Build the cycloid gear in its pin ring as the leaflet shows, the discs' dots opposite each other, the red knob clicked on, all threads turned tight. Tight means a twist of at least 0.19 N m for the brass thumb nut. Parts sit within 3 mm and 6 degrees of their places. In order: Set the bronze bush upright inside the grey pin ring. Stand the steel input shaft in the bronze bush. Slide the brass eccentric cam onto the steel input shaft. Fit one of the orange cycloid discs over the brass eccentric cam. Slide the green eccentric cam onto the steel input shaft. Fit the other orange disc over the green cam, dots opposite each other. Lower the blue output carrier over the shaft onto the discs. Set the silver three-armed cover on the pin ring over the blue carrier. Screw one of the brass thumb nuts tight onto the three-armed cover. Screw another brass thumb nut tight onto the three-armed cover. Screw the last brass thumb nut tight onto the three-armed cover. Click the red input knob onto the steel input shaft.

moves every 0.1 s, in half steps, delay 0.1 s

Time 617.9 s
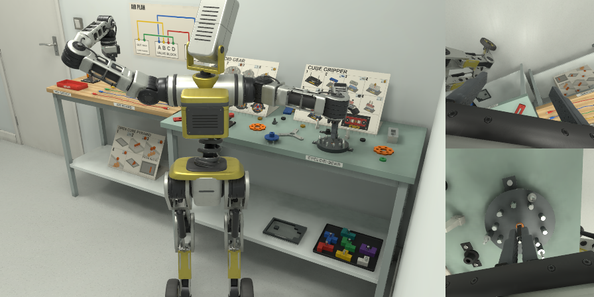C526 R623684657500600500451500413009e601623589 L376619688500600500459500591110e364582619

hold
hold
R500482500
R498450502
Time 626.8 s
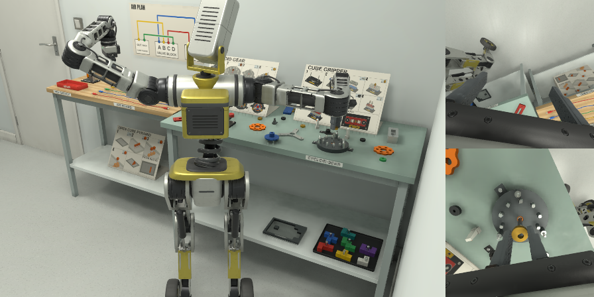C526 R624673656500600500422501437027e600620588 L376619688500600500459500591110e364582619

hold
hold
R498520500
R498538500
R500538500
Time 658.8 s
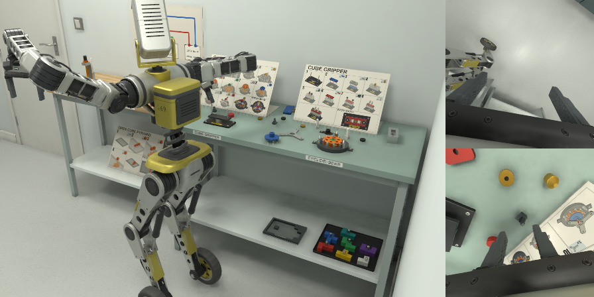C526 R488678768533594509474500596046e533617728 L318619607500600500404500528110e362582552

R502500500500502500500 L500500500 B500500429
B500500424
B500500421
L500500502 B500500418
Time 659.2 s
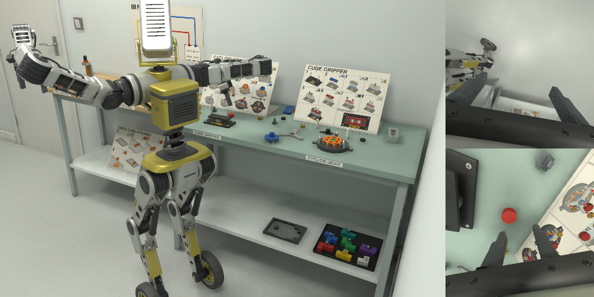C526 R514678755534594502495500600046e549617707 L314619633500600500412500548110e345582571

B500500417
B500500416
B500500415
B500500415
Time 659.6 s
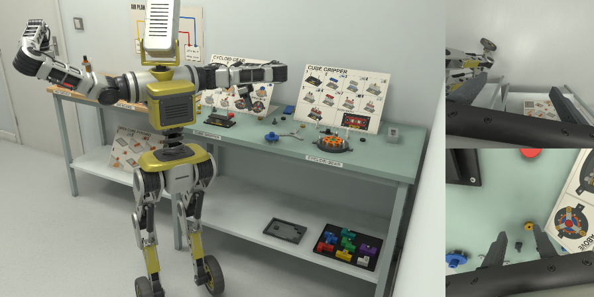C526 R540678734533594493520500598046e562617679 L316619665500600500427500568110e331582596

B500500417
B500500419
B500500422
B500500425
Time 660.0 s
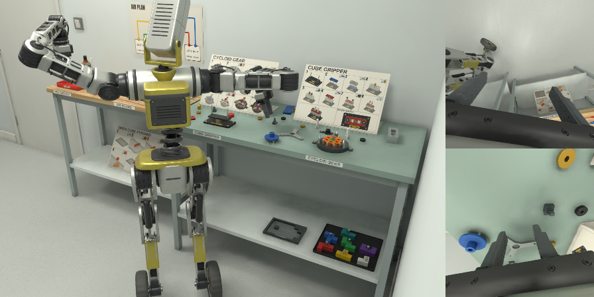C526 R560678707531594485543500590046e567617648 L326619695500600500446500584110e323581625

B500500430
B500500435
B500500440
L498500498 B500500446
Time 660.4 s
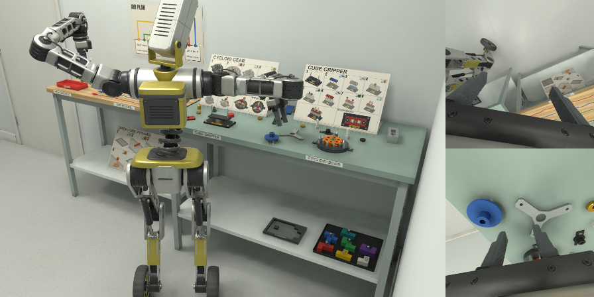C526 R571678681527594479561500579046e566617621 L340619718500600500464500593110e323581650

B500500453
R498500502 B500500460
B500500467
B500500475
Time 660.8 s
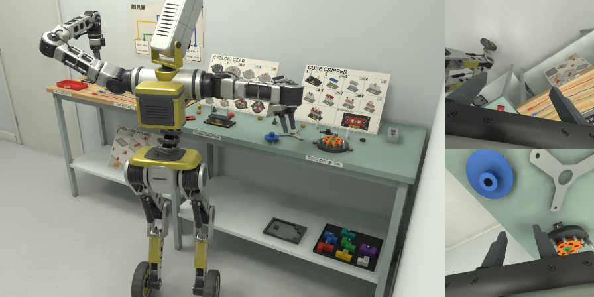C526 R575678662524594476572500569046e562617604 L351619732500600500478500598110e325582667

B500500484
R500500502500498500500 L498500498500498500500 B500500492
hold
hold
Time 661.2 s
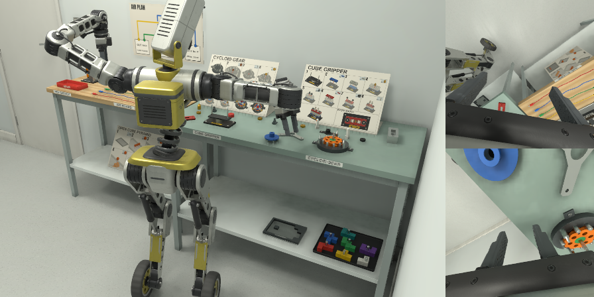C526 R576679655522594474575500566046e560617597 L356619736500600500483500599110e327582673

hold
hold
R479500520
R455500542
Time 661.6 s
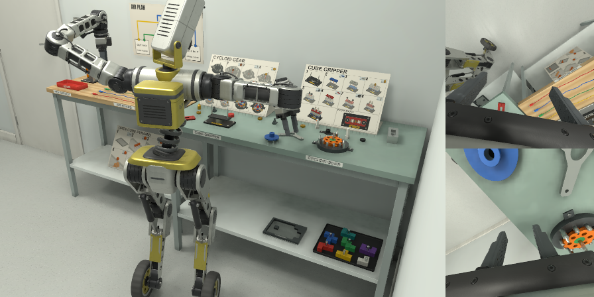C526 R576679655523594474575500566046e560617597 L356619736500600500483500598110e327582673

R434500564
R420500575
R414500580
R416500578
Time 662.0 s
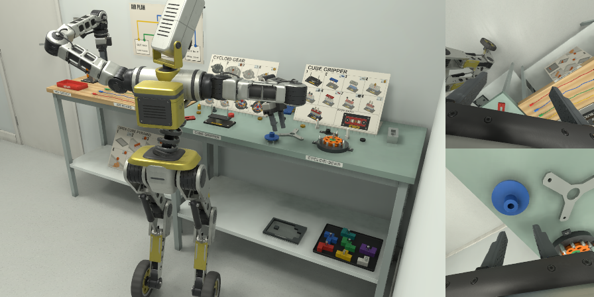C526 R562678669523594475575500566046e568619611 L356619736500600500483500598110e327582673

R432500565
R451500545
R474500523
R491500508
